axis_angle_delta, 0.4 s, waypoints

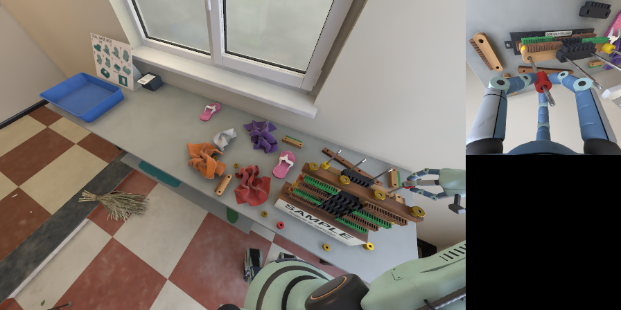R 370 -407 210, 30 27 -92, 71 58 40, 24, tips 0 -20 145, 16 9 146, -18 11 146. Base. Camera 41 220 774, 54 8 -84, 14 -99 0

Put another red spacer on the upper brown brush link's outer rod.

position: 0.1 0.0 -4.3; rotation: 0.58 -0.82 0.01 7.4; gripper: 1.0; thumb: 0.0 0.4 -0.2; index: -0.5 -0.4 -0.2; middle: 0.7 -0.6 -0.3
base: 0.0 0.0 0.0
